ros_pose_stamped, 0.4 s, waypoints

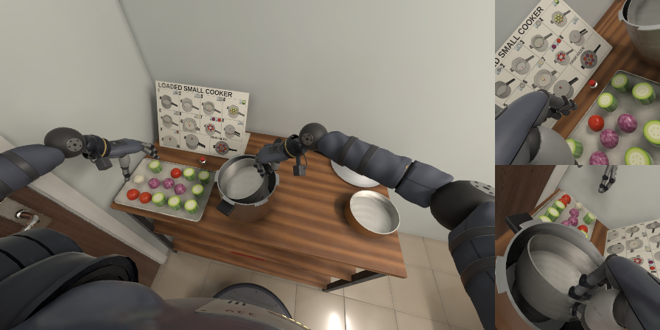R 513 63 167, 0 3 -100, 0 100 3, 0, tips 12 43 123, 24 51 126, 7 56 126, -10 43 56, -22 42 50. L 413 471 191, 0 0 -100, -94 34 0, 96, tips 15 12 123, 21 -106 124, 4 -106 125, -13 -107 122, -28 -104 102. Base. Camera 122 20 726, 58 16 -80, 26 -96 0
right_pose: {position: {x: 0.5133, y: 0.0625, z: 0.1669}, orientation: {x: -0.001, y: -1.000, z: -0.016, w: 0.000}}
right_gripper: {position: 0.0000}
right_thumb: {thumb_x: 0.0119, thumb_y: 0.0435, thumb_z: 0.1232}
right_index: {index_x: 0.0240, index_y: 0.0507, index_z: 0.1256}
right_middle: {middle_x: 0.0066, middle_y: 0.0559, middle_z: 0.1259}
right_ring: {ring_x: -0.0101, ring_y: 0.0430, ring_z: 0.0560}
right_little: {little_x: -0.0221, little_y: 0.0420, little_z: 0.0504}
left_pose: {position: {x: 0.4133, y: 0.4707, z: 0.1915}, orientation: {x: 0.573, y: -0.819, z: -0.001, w: 0.001}}
left_gripper: {position: 0.0960}
left_thumb: {thumb_x: 0.0150, thumb_y: 0.0120, thumb_z: 0.1231}
left_index: {index_x: 0.0211, index_y: -0.1057, index_z: 0.1242}
left_middle: {middle_x: 0.0040, middle_y: -0.1062, middle_z: 0.1253}
left_ring: {ring_x: -0.0125, ring_y: -0.1069, ring_z: 0.1215}
left_little: {little_x: -0.0281, little_y: -0.1044, little_z: 0.1022}
base: {forward: 0.0000, left: 0.0000, turn_left: 0.000}

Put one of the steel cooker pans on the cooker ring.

right_pose: {position: {x: 0.5124, y: 0.0619, z: 0.1202}, orientation: {x: -0.001, y: -1.000, z: -0.019, w: -0.001}}
right_thumb: {thumb_x: 0.0272, thumb_y: 0.0900, thumb_z: 0.0891}
right_index: {index_x: 0.0152, index_y: 0.0231, index_z: 0.1090}
right_middle: {middle_x: 0.0037, middle_y: 0.0239, middle_z: 0.1010}
right_ring: {ring_x: -0.0102, ring_y: 0.0432, ring_z: 0.0558}
right_little: {little_x: -0.0214, little_y: 0.0411, little_z: 0.0508}
left_pose: {position: {x: 0.4130, y: 0.4704, z: 0.1918}, orientation: {x: 0.573, y: -0.819, z: -0.001, w: 0.001}}
